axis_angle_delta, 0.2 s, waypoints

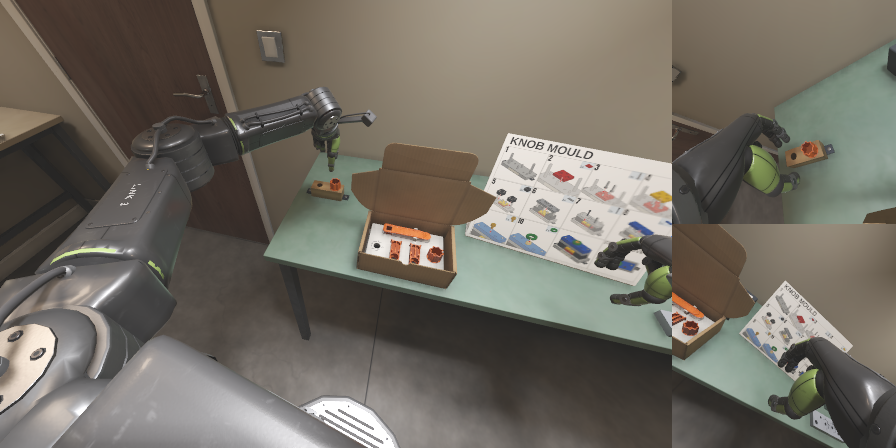R 465 -298 1059, 18 3 -98, 97 14 19, 44, tips 15 17 125, 24 76 126, 7 76 126, -10 41 66, -21 39 59. L 668 299 995, -1 1 -100, -93 -38 1, 48, tips 15 -15 124, 24 -78 126, 6 -78 125, -10 -40 66, -22 -39 59. Base. Head 24 48. Camera 95 32 1423, 61 27 -75, 41 -91 0

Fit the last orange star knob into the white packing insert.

right position: 0.0 0.0 0.0; rotation: 0.94 -0.34 0.04 0.1; thumb: 0.0 0.0 0.0; index: 0.0 0.0 0.0; ring: 0.0 0.0 0.0; little: 0.0 0.0 0.0
left position: 3.0 0.6 -4.0; rotation: 0.25 -0.97 0.02 0.5; gripper: 4.8; thumb: 0.0 0.1 0.0; index: 0.0 0.0 0.0; ring: 0.0 0.0 -0.1; little: 0.0 0.0 0.0
base: 0.0 0.0 0.0
head: -0.1 0.0
